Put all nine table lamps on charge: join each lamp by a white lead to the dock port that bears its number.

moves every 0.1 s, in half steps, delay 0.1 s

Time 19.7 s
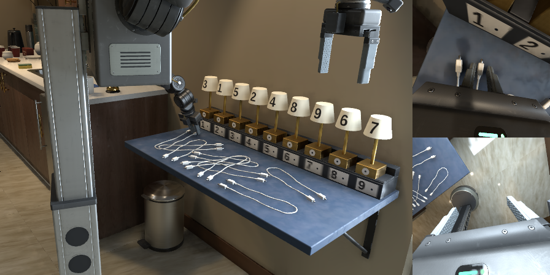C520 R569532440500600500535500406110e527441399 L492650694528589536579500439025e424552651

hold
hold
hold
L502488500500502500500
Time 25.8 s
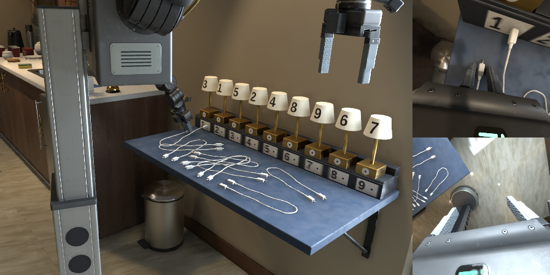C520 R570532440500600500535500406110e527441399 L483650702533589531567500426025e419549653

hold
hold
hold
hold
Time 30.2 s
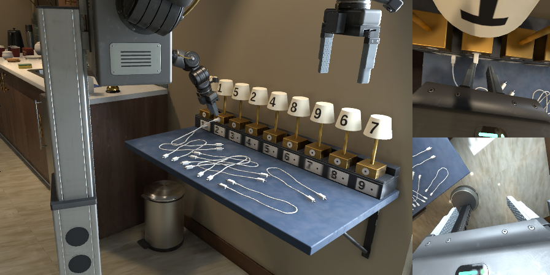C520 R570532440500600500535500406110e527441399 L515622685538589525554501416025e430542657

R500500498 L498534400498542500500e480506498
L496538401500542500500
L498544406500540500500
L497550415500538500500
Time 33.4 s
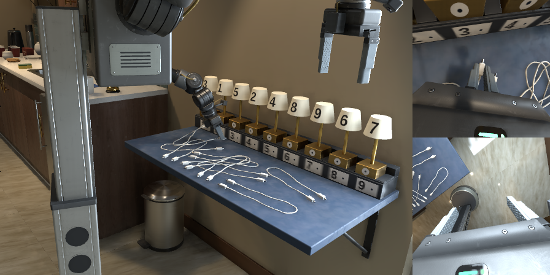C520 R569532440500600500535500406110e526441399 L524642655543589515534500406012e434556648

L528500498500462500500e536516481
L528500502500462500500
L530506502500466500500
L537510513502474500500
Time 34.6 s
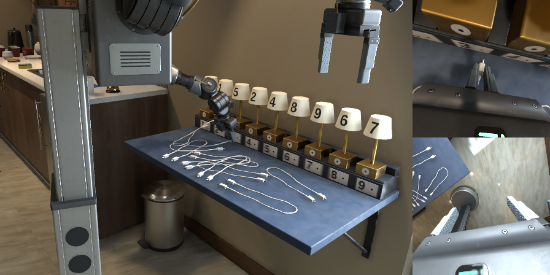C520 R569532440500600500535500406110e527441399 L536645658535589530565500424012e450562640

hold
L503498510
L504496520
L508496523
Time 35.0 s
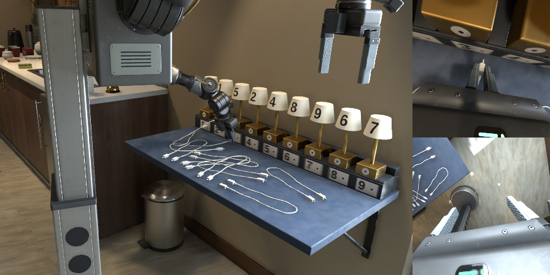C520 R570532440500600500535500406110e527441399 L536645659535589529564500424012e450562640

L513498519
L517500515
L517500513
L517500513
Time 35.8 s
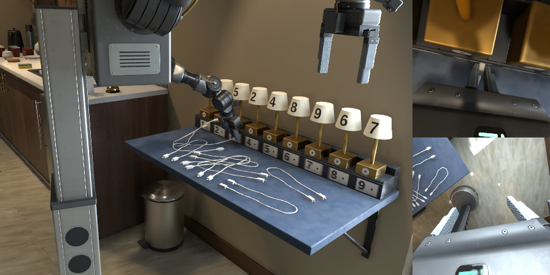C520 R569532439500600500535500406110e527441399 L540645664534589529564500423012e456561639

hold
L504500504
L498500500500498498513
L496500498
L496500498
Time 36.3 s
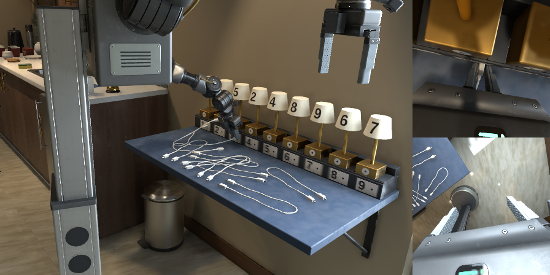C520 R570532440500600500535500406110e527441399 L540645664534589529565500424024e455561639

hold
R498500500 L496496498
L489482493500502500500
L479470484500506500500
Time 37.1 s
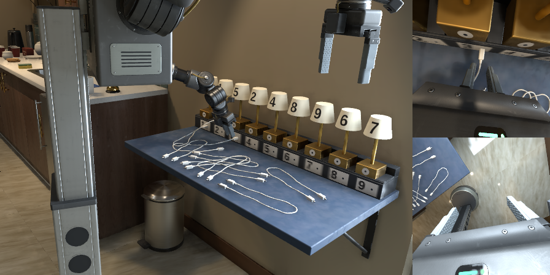C520 R570532440500600500535500406110e527441399 L530638655538589525554500416025e441559645

L431496430500534500500
L439502435498532500500
L454510450498524500500
L472518468500518500500
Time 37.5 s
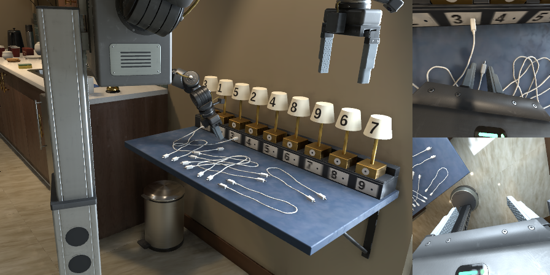C520 R569532440500600500535500406110e527441399 L518638643543589517536500407025e429557648

L487516483
L497506492
L500500498
hold
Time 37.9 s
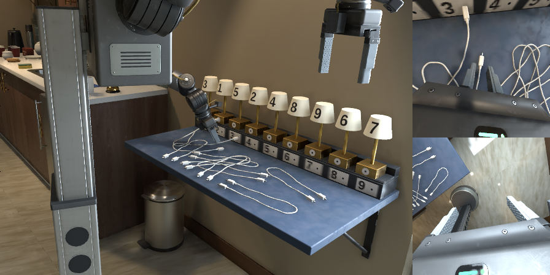C520 R570532440500600500535500406110e527441399 L516640640543589515532500405025e427557648

hold
L516532505498496500500
L531560509500492500500
L530560506500492500500
L520532504
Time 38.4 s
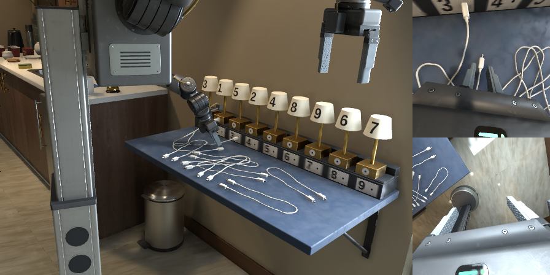C520 R569532440500600500535500406110e526441399 L520648641543589516535500406025e432562643

L506512502
hold
hold
L500498500500500500475
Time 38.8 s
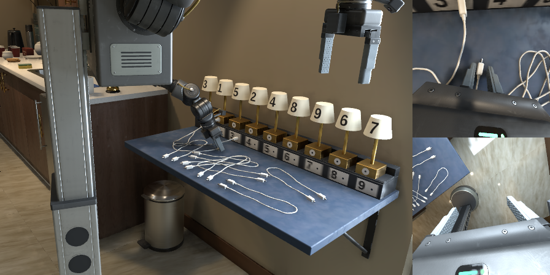C520 R570532440500600500535500406110e527441399 L521650642543589516536500407025e433563643

L502500500
hold
hold
L500496500
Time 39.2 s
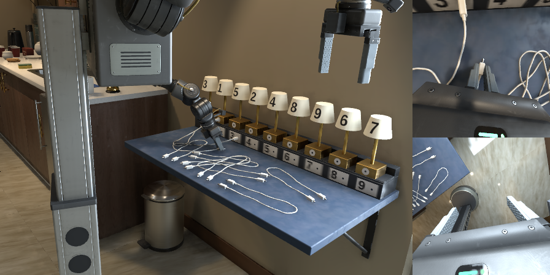C520 R570532440500600500535500406110e527441399 L522650642543589516536500407012e433563643

L498474502
L498446506500498500500e494472524
L491422517500490500500
L485412533500484500500
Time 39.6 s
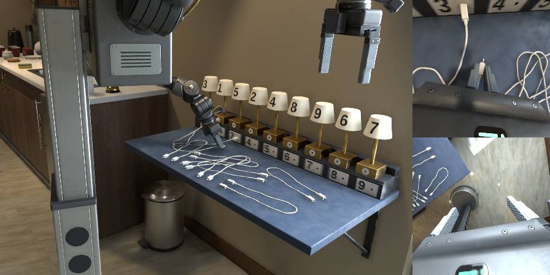C520 R570532440500600500535500406110e527441399 L521643642543589517537500407012e431559646

L471428560500484502500
L461450585500486502500
L452470600500488500500
L449480604500488500500
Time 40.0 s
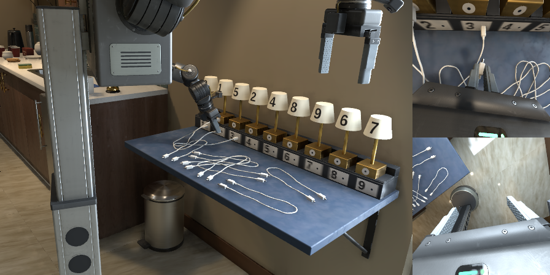C520 R570532440500600500535500406110e527441399 L516631652540589521546500411012e428552651

L450484602500490500500
L450482602500490500500
L449482604500490500500e472452522
L449482604500488500500
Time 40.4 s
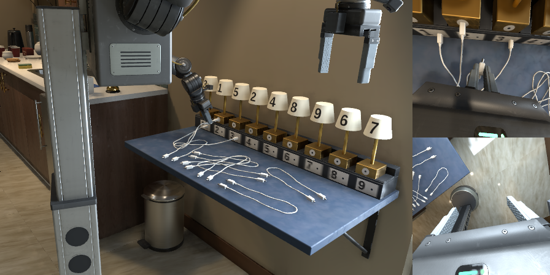C520 R570532440500600500535500406110e527441399 L507628673539589524552500415012e420544656

L452482602500488500500
L452488600500490500500
L454510595500488500500
L465532581500486500500
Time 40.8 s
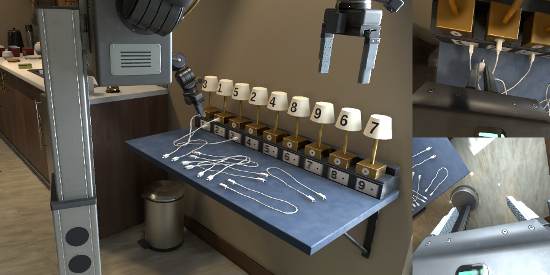C520 R570532440500600500535500406110e527441399 L496625696537589527559500419012e417536659

L493540562502488500500
L518532546502492500500
L522518524
hold
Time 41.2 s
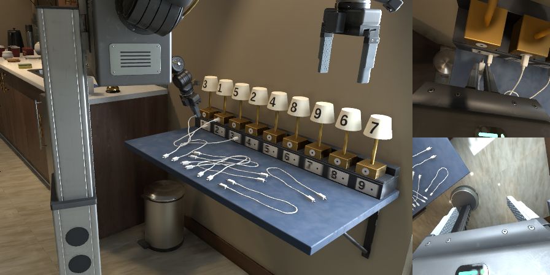C520 R569532440500600500535500406110e527441399 L494631707535589529564500424012e422541657

L502500500
hold
hold
L501498510
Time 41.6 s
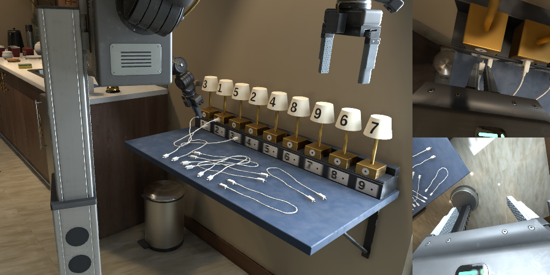C520 R569532440500600500535500406110e527441399 L496632708534589530565500424012e425542657

L506498521
L510496523
L513498517
L515498515
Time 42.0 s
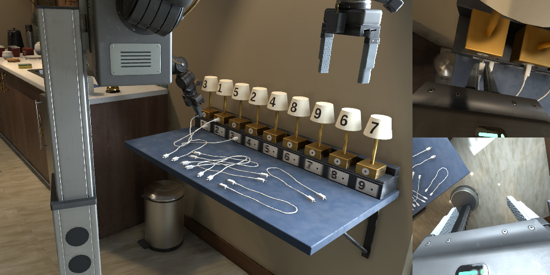C520 R570532440500600500535500406110e527441399 L497631711534589529565500424012e427542657

R498500500 L515500515
L519502516
L521504518
L519504516
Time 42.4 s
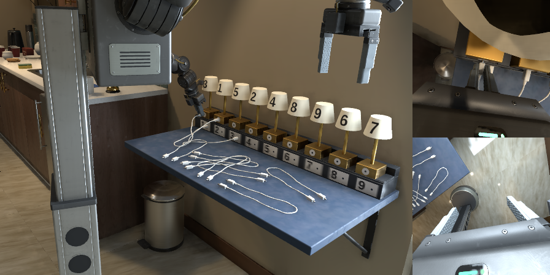C520 R569532440500600500535500406110e527441399 L498631713534590529565500424012e433543657

hold
hold
hold
L504502504
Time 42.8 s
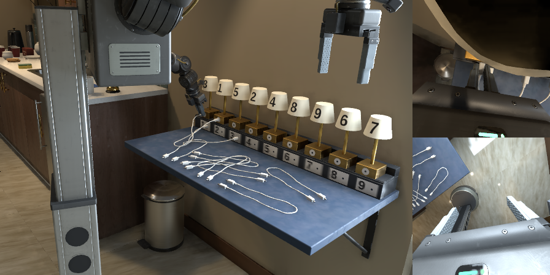C520 R569532439500600500535500406110e527441399 L499631714534590529565500424012e435543656

L498500500500500498513
L496500500
hold
hold
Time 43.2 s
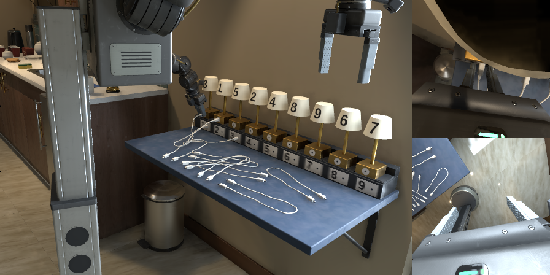C520 R570532440500600500535500406110e526441399 L500631714534589529565500424025e433543657

R498500498 L496494496
R500500500 L489478489500504500500
L483462481500510500500
L478462470502522500500
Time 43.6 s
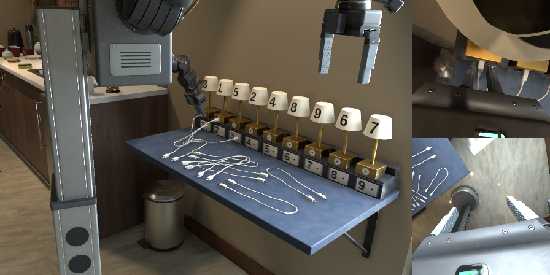C520 R570532440500600500535500406110e527441399 L498629713535589529563500423025e431542657

L479480456500532500500
R498500498 L482494450500540500500
L484502451498542500500
L484506453498542500500
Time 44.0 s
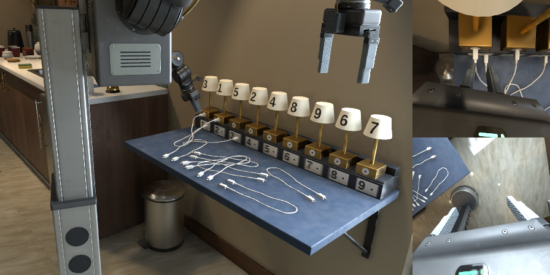C520 R569532440500600500535500406110e527441399 L494625704540589521545501411025e420537659

L484508453498540500500
L484508453500542500500
L484506453500542500500
L484504453500542500500
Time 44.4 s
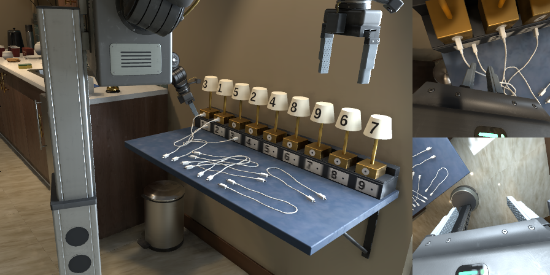C520 R570532440500600500535500406110e527441399 L491626695544589509518500402025e415534660

L484506453500540500500
L484506453500540500500
L484506453498542500500
L482506452498542500500
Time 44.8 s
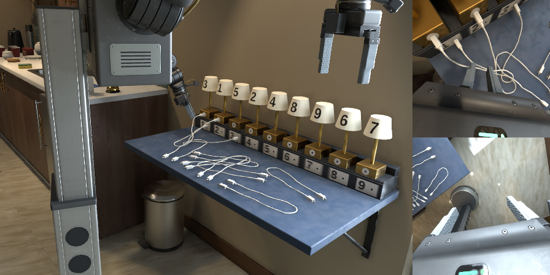C520 R570532440500600500535500406110e527441399 L488627686545589496490501400025e412532660

L484506455500540500500
L484506453500540500500
L484506453500540500500
L484506453500542500500
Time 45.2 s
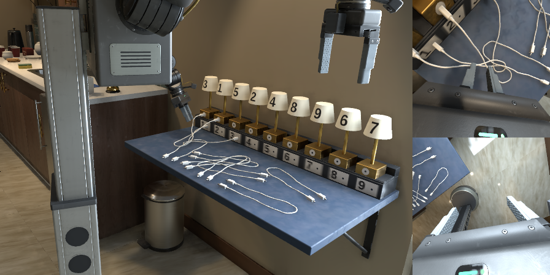C520 R570532440500600500535500406110e527441399 L484629677542589484463500407025e412530661

L484506453498542500500
L484506453498542500500
L484506453500540500500
L484506453500540500500
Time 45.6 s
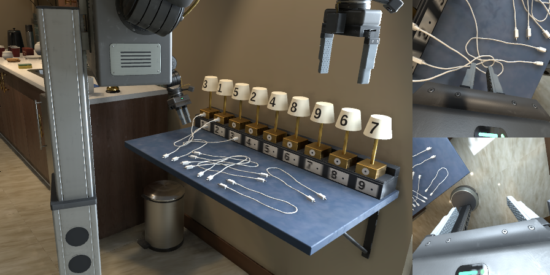C520 R570532440500600500535500406110e527441399 L481630667536589472438500421025e413530661

L482506452500540500500
L484506451500542500500e518498503
L484506453500540500500
L484506453500542502500
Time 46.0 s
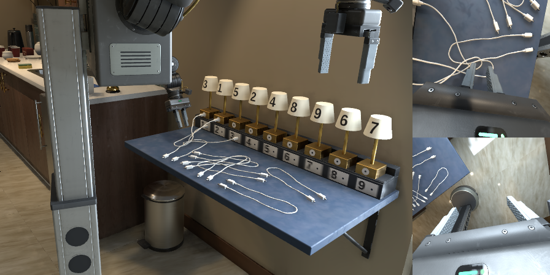C520 R570532440500600500535500406110e527441399 L478631658527589464419501441025e414530661

L484506453500540502500
L484504455500540500500
L482506452498542500500
L484506453498542500500
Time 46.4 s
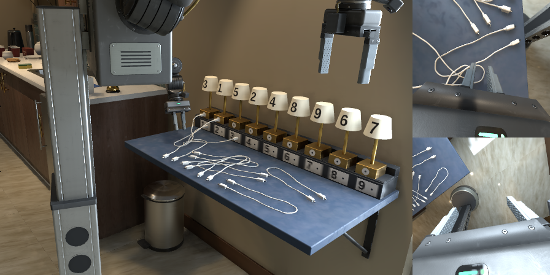C520 R570532440500600500535500406110e527441399 L475632649516589458406501465025e418531661

L486506451500542500500
L484506453500540500500
L484506453500540502500
L484506455500540502500
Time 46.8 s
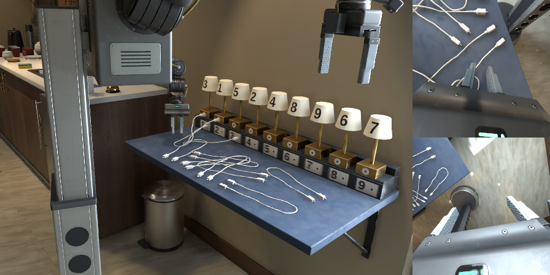C520 R570532440500600500535500406110e527441399 L472634639504589455400501493025e421533661

L484506453500542500500
L484506453500540500500
L482506452500540500500
L484506455500540500500
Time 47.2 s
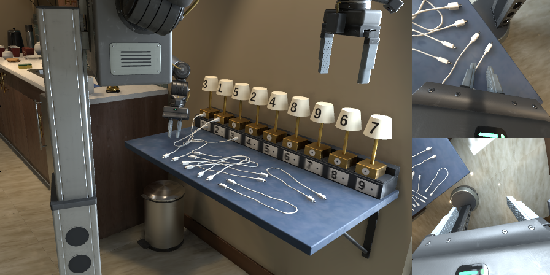C520 R570532440500600500535500406110e527441399 L468635629489589456403500525025e426537659

L484510455500538500500
L485522459500530500500
L487532465500522500500
L491526481
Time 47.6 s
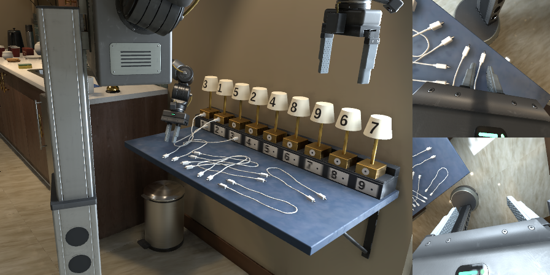C520 R570532440500600500535500406110e527441399 L465638622481589459410500543025e430540658

L497510492
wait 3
L500500500
hold
hold
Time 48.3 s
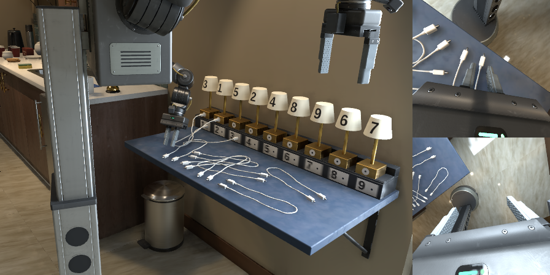C520 R570532440500600500535500406110e527441399 L464640620479589460411500546025e431542657

L502500500
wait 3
L491532485500510500500
L486562471500520500500
L484560471
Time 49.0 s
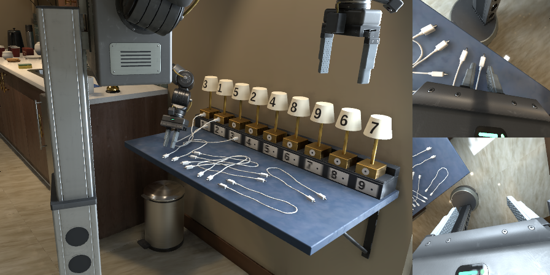C520 R569532440500600500535500406110e527441399 L463646617477589461414500551025e433546655

L493534485
L496512496
L498504498500502500500
hold
